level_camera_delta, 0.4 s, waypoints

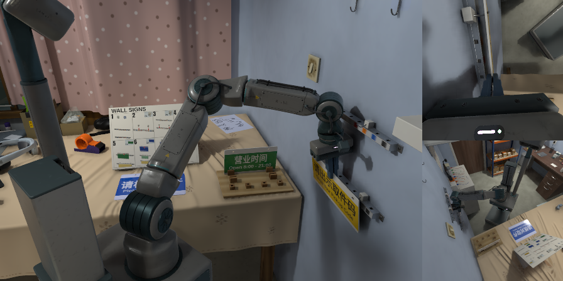R 359 509 801, 18 98 3, -97 19 -13, 3. Base. Camera 763, -1 43 90, 100 3 0

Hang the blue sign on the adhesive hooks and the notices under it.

R500500500500500500515 B500500500
